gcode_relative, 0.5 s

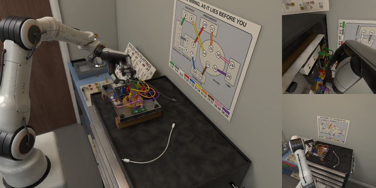R 564 218 105, -1 -80 -60, 100 -1 0, 0, tips 24 53 154, 26 80 157, 9 62 96, -14 59 85, -31 58 77. Base. Camera 238 -651 740, 34 72 -60, 91 -42 0

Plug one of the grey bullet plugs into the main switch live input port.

G91 G1 X-0.2 Y1.7 Z-13.6
M100 (thumb) 0.9 2.1 -1.0
M100 (index) 0.5 -1.7 -1.2
M100 (middle) 0.1 0.8 -2.9
M100 (ring) -0.9 0.6 -1.9
M100 (little) 0.1 0.2 -1.3
